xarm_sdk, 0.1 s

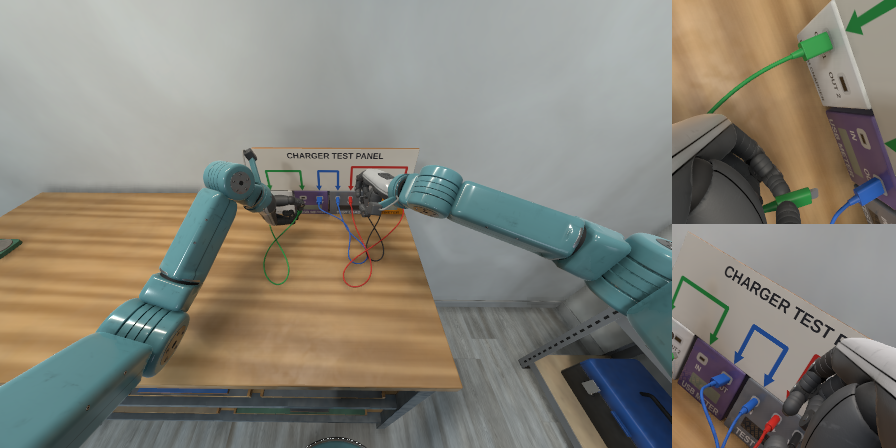R 613 -57 129, 28 34 -90, 91 19 36, 11, tips 18 28 106, 17 65 108, 6 44 74. L 633 88 85, 43 -83 -36, -6 -43 90, 0, tips 18 -36 106, 19 -55 108, 6 -45 64. Base. Head 0 43. Camera 169 0 472, 73 0 -68, 0 -100 0
right.set_servo_cartesian([612.8, -57.1, 128.9, 158.4, -14.8, 107.8])
right.set_gripper_position(100)
right.move_thumb(17.5, 28.4, 106.3)
right.move_index(17.5, 65.4, 108.0)
right.move_middle(6.0, 43.9, 74.2)
left.set_servo_cartesian([633.4, 87.5, 85.1, 112.0, -13.6, 21.9])
left.set_gripper_position(0)
left.move_thumb(17.5, -36.5, 105.6)
left.move_index(18.7, -55.5, 107.5)
left.move_middle(6.4, -44.7, 63.5)
base.move(0.0, 0.0, 0.0)
head.move(0.0, 43.0)

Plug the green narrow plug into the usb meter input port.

right.set_servo_cartesian([612.9, -57.3, 128.8, 158.4, -14.8, 107.8])
right.set_gripper_position(102)
right.move_thumb(17.5, 28.8, 107.1)
right.move_index(17.5, 65.4, 108.1)
right.move_middle(5.7, 43.4, 74.1)
left.set_servo_cartesian([635.2, 88.3, 84.0, 104.8, -8.7, 27.3])
left.set_gripper_position(4)
left.move_thumb(17.8, -39.5, 104.6)
left.move_index(18.7, -52.3, 105.5)
left.move_middle(6.4, -44.7, 63.7)
base.move(0.0, 0.1, 0.0)
